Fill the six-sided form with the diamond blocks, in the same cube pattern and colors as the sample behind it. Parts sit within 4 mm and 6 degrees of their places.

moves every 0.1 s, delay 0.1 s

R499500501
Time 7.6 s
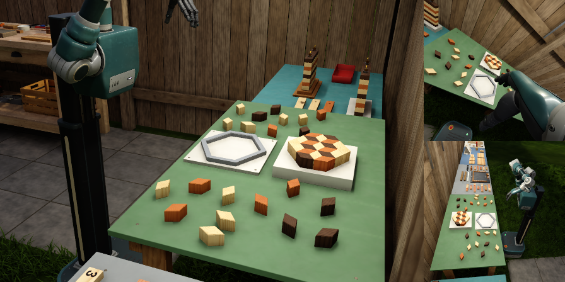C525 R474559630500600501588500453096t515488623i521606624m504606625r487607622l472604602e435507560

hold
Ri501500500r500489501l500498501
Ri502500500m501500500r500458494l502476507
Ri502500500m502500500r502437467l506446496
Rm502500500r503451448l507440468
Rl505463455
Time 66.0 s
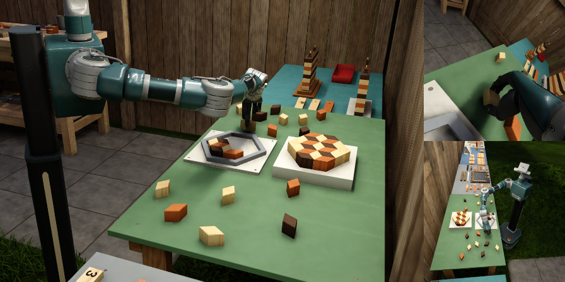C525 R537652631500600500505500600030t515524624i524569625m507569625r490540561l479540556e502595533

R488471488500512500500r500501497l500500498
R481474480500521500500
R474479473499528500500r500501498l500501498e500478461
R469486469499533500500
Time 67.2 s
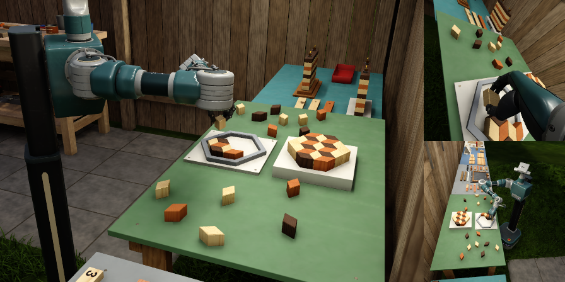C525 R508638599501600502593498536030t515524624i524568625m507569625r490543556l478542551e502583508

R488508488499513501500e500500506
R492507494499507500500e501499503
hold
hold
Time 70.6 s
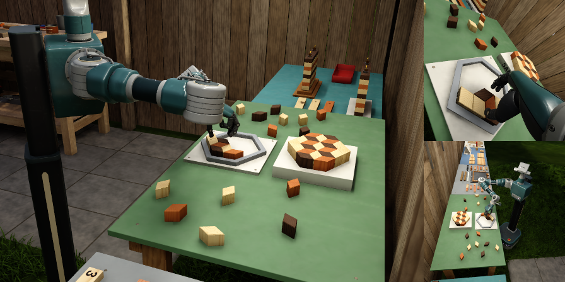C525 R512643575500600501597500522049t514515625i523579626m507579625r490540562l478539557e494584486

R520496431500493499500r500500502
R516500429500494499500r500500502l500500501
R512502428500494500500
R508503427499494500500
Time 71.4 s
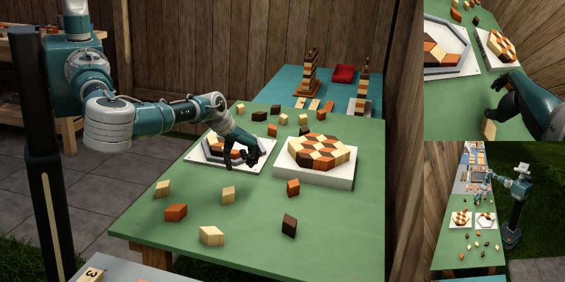C525 R522643516500600500592499540049t514515625i523579626m507579625r490540566l479539560e445581445

R485505428499494500500e444501492
R481504430500494500500e448501495
R476505431500494500500e451504498
R473506434499493500500e458507501
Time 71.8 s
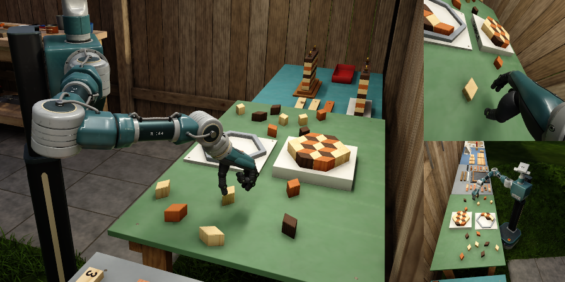C525 R517645486500600500588500547049t514515625i523579626m507579625r490540566l479539560e422582441

R472507443499494500500
R475506454499495500500
R481506468499496500500
R487504479
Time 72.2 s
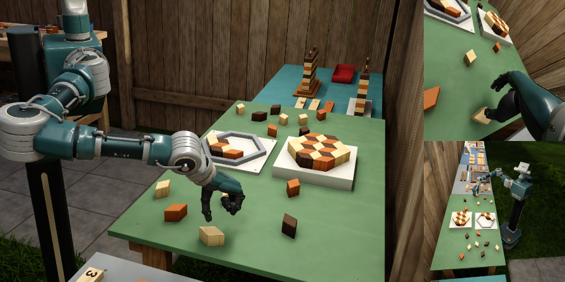C525 R506648462500600500585500553049t514515625i523579626m507579625r490540566l479539560e406584442

R493502490500499500500
R497501497
hold
hold
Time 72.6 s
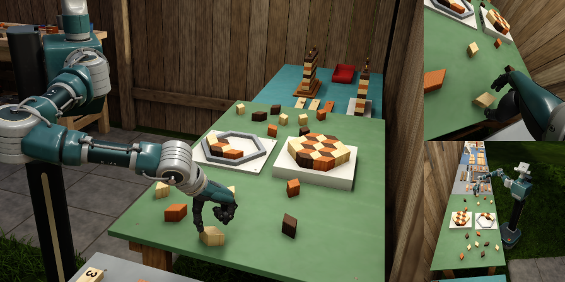C525 R502649456501600500583499555049t514515625i523579626m507579625r490540566l479539560e403586443

hold
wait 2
R501499501
hold
hold
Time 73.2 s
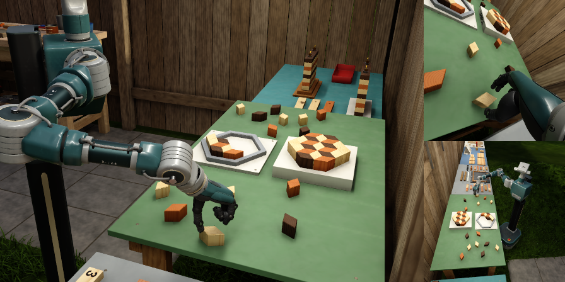C525 R502649456500600500583500555049t514515625i523579626m507579625r490540566l479539560e403586443

hold
R500508502t501503500i500496500m500497500
R500516502500501500500t501509500i500490500m500491500
R500517502t500511500i500493500m500489500
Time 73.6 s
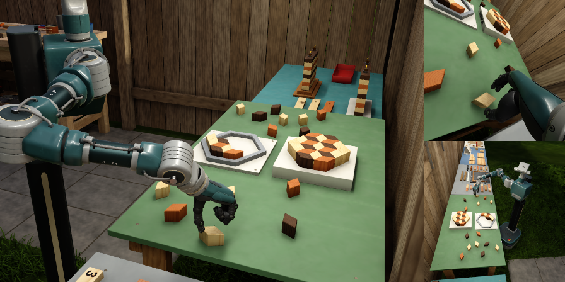C525 R502650456501600500583500555048t515515625i523578626m507579625r490540566l479539560e404586443

R499512501t500505500i500493500m500494500
R499506501t500504500m500496500
Rt500503499i500497499m500498499
Rt501508498i500496498m500496498r500500498l500500498
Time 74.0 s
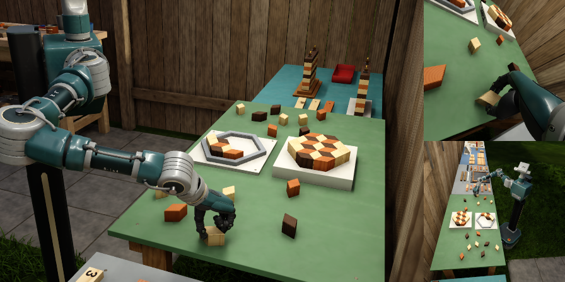C525 R502655456500600500584500555032t515522625i524569626m507570626r490540566l479539560e404586443

Rt501512497i500494498m500495498r500500497l501500497
R500496501
R500492501i499494499m499495499r500500497l501501497
R500483502r500500497
R500477504500499500500r500500497l500500498
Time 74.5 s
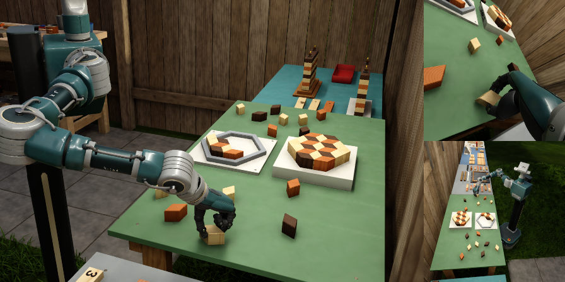C525 R502654456500600500584500555030t515524624i524569625m507569625r490540562l479539556e404586443

R500472514500493500500r500500497l500500498
R501473528500485500500e509503499
R503479549499474500500r500501498l500501498e521504497
R504486566500466500500
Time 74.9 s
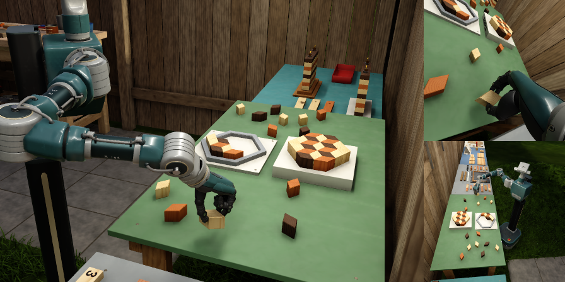C525 R502644461500600500578500562030t515524624i524569625m506569625r491540559l479540554e404585442

R503492575500462501500
R504492576500463500500r499501499l500501499
R504494576500465500500
R503495575501467500500
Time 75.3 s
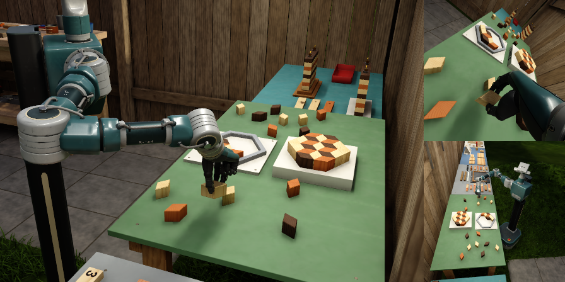C525 R504640489500600499539501592030t515524624i524569625m506569625r490541557l479541552e421585441

R503495575501470500500r500501499l500500499
R503495575500472500500
R503494575500473500500
R503495575500475500500
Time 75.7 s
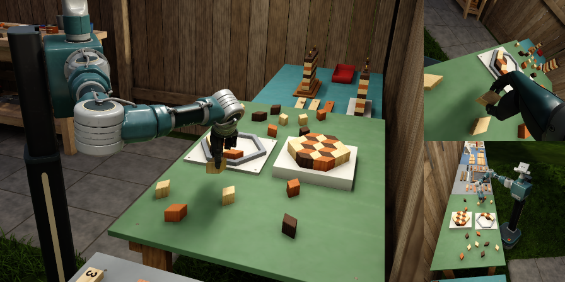C525 R507638520501600500496501600030t515524624i524569625m506569625r490542556l478542551e448582446

R503496574501478500500
R502497574501479500500
R502500575501481500500
R502503575500483500500
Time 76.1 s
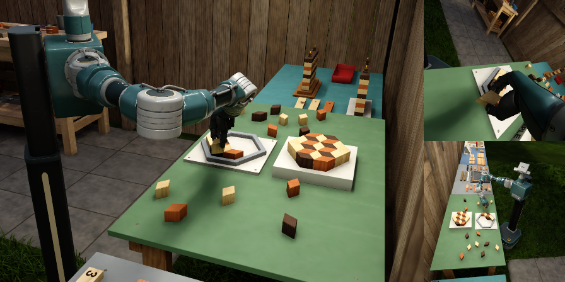C525 R509636550500600500464500593030t515524624i524569625m506569625r490542556l478541551e475581463

R503505575500485499500
R503506573501487499500
R501507564501490499500
R501507551501493500500
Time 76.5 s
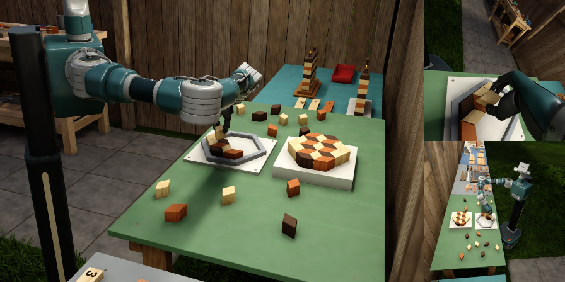C525 R511638581500600500444500583030t515524624i524569625m506569625r490542556l478541551e495583489

R500507535500496500500
R500507522500498499500
R499505511500499499500
hold
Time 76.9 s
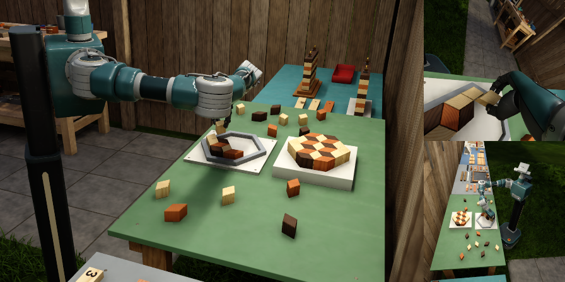C525 R511642597500600500438500578030t515524624i524569625m506569625r490542556l478541551e501586505

hold
hold
hold
Re502476502
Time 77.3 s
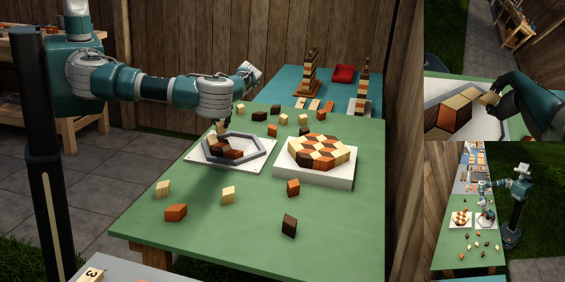C525 R511642598500600500438500578030t515524624i524569625m506569625r490542556l478541551e501586506

hold
hold
hold
hold
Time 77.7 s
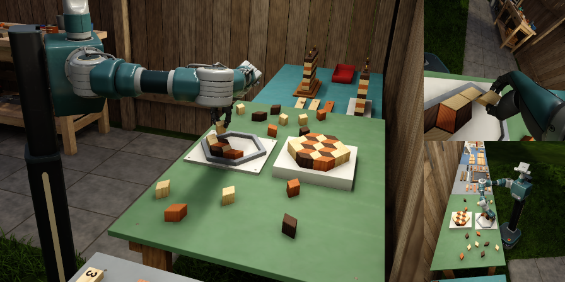C525 R511642598500600500437500578030t515524624i524569625m506569625r490542556l478541551e501580506

hold
R498506500
R498513499
R497519500
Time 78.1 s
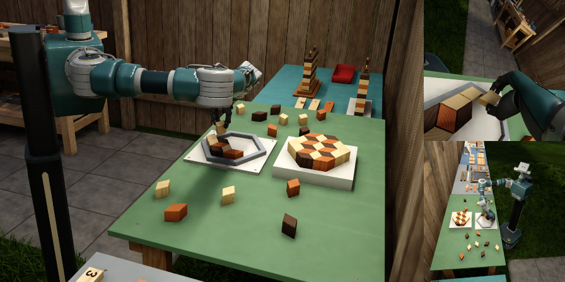C525 R511643598500600500438500578030t515524624i524569625m506569625r490542556l478541551e501581506

R497520501
R496517501e501508504
R497512501e500504501
R497505501e501502503
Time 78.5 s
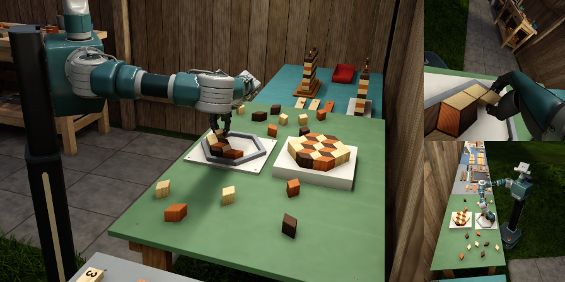C525 R511651598500600500438500578030t515524624i524569625m506569625r490542556l478541551e501584507

R498502500e500500500
Re500500500
hold
hold
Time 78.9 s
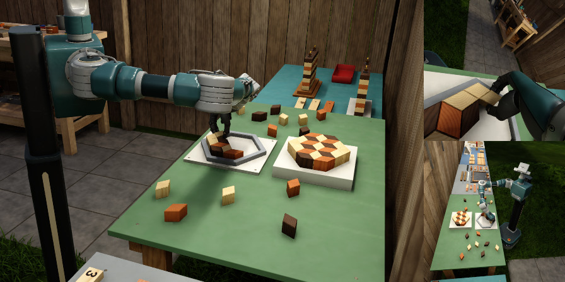C525 R510652598500600500438500578030t515523624i523568625m506569625r490542556l478541551e501584507

hold
R498500501t500506499i500497499m500497499
R498501501t499500500i500499500m500499500
Rt500499500i500501500m500501500
Rt500499500i500502500m500502500
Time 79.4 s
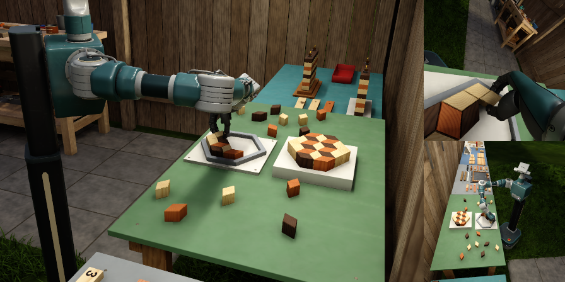C525 R510652598500600500438500578031t514522624i524568625m506569625r490542556l478541551e501584507

R499496500t501499500i500503500m500503500
R499491500t501498500i500503500m500503500
R499483501t501493500i500509500m500508500r500500503l500500502
R498479498t500494500r500499504l500499503
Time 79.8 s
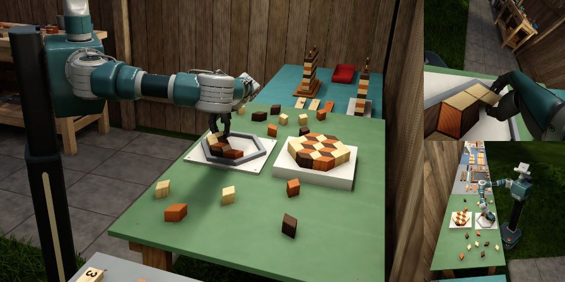C525 R510651598500600500437500578036t515520624i524571625m506572625r490542556l478541551e501584507

R495482485500502500500i500505500r500497505l501498506
R491489469500505500500t500499500r500499505
R486492452500508500500r500500504l500500503e481492449
R484492442500509500500r500501503l500500502e473491439
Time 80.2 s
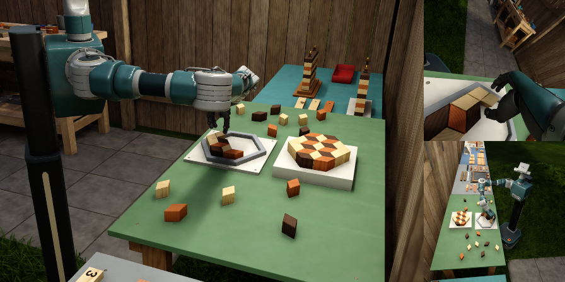C525 R509645592500600500440500580049t515515624i524579625m506578625r490540562l479539556e499581499

R482492437500510500500r500500502l500500502
R481494435500511501500r500500502
R481496434499511501500
R482498434499511500500
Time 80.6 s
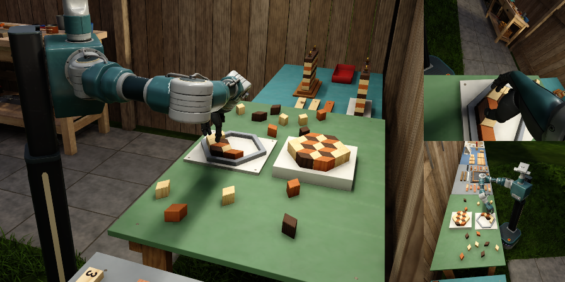C525 R502642567500600501452500588049t515515624i524579625m506578625r490540565l478540559e485579473

R482501434499511500500
R482504434500511500500
R482506434500511500500
R482506434499511500500
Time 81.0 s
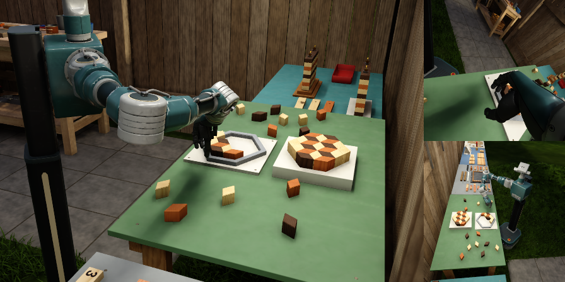C525 R495642539501600501466500594049t515515624i524579625m506578625r490541566l478540559e460582452

R482506434499511501500e428506478
R482506435499510501500e431507485
R483507435500510500500e433507491
R483507436500511500500e440504497
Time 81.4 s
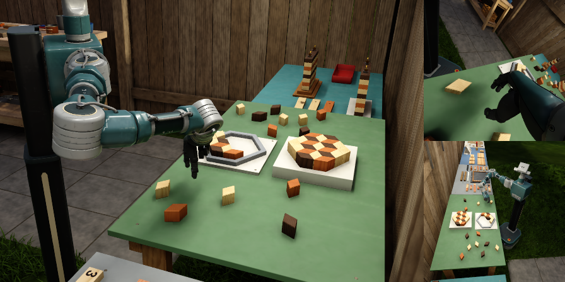C525 R487645512500600500481500598049t515515624i524579625m506578625r490541566l478540559e431584442

R484507443499510500500e452503501
R487507453499508500500e463501502
R492506466499505500500e477501502
R495505477499504501500e488503502
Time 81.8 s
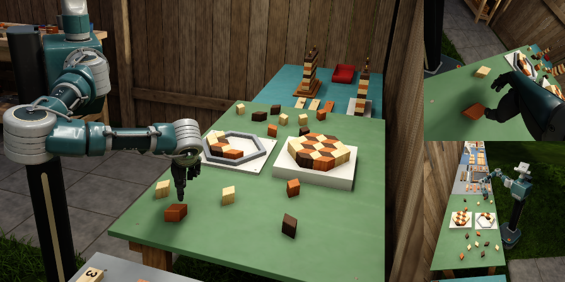C525 R481647488501600500495500600049t515515624i524579625m506578625r490541566l478540559e409585442

R498503489e496502501
Re499501500
hold
hold
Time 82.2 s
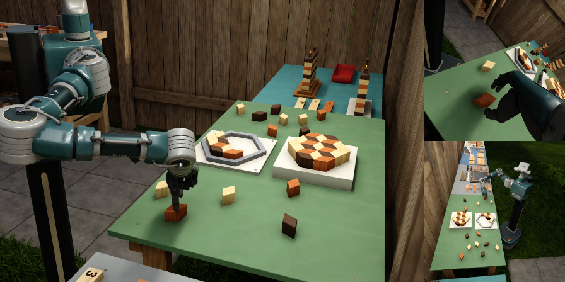C525 R479649481500600500498500600049t515515624i524579625m506578625r490541566l478540559e406586442

hold
hold
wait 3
R500508502t500506500i500494500m500494500
R500515502t500511500i500489500m500489500
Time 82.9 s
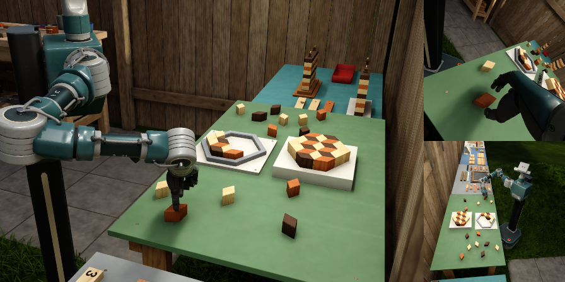C525 R479649481500600500498500600049t515515624i524579625m506578625r490541566l478540559e406586442

R500517501t500504500i500498500m500498500
R499512501500500499500i500499500m500499500
R499506501t500503500i500496500m500496500
R499502501m500495500
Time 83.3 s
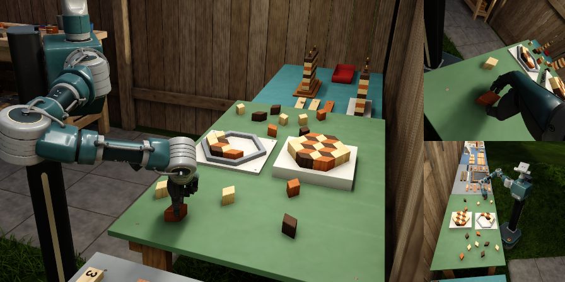C525 R479655482500600499498501600037t515521625i524573626m506573625r490541566l478540559e407586442

Rt500505500
R500499501t500504499i500499499m500499499
R500496501t501508498i499497499m500497498r500500498l501500498
R500492501t501512497i499495498m500495498r500500497
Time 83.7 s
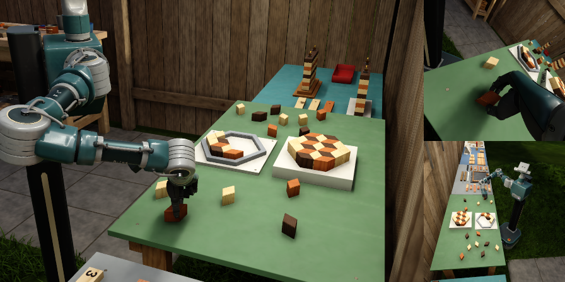C525 R479655482501600500498500600032t515523625i524569626m506569626r490541566l478540559e407586442

R500484501r500500497l501500497
R500477503i500493499m500494499r500500497
R503473512500501500500r500500497l500500498
R508473525500502501500m500494498r500500497l500500498
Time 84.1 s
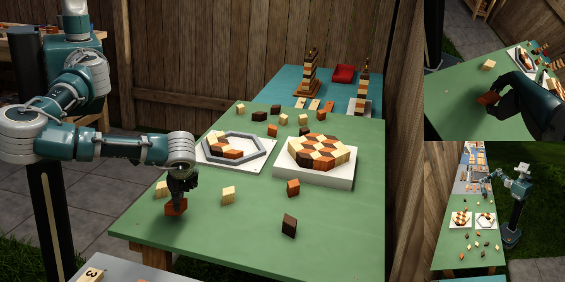C525 R479650482501600500498500600030t515524624i524569625m506569625r490540562l479540556e406585442

R516479543500504501500
R521486558500506500500r500501497l500501498
R523491566500507500500e545500499
R524492568500507500500i499495499r500501497l500501498
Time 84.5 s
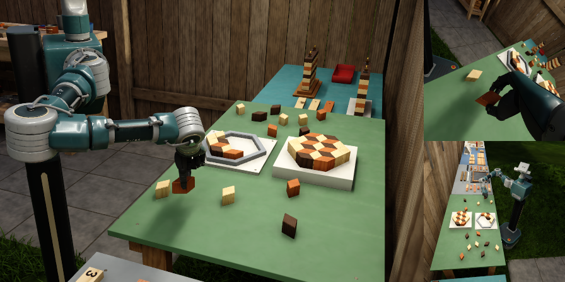C525 R485641497500600500504500600030t515524624i524568626m506568625r490541559l479540554e414584441

R524493568500507499500
R524493568500506499500
R524493567501506499500r499501499l500501499
R524493567501507500500
